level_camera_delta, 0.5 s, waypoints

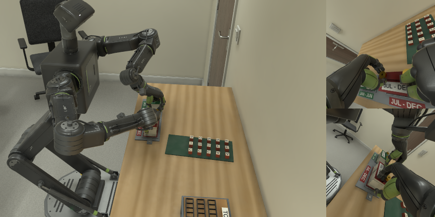R -42 803 1072, 3 96 28, 7 -28 96, 33, tips 15 23 124, 23 71 125, 7 71 125, -10 40 66, -22 39 59. L -8 788 1187, 7 100 3, -91 8 -40, 20, tips 15 -29 125, 24 -64 126, 7 -64 126, -10 -40 66, -21 -39 59. Base. Camera 880, 2 55 84, 100 -3 0

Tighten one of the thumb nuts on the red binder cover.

R499509499498500502501t500500500m500501502r500500500l500500500 L501501500500503500482t502477492i498512497m499512496r500500497l501499497
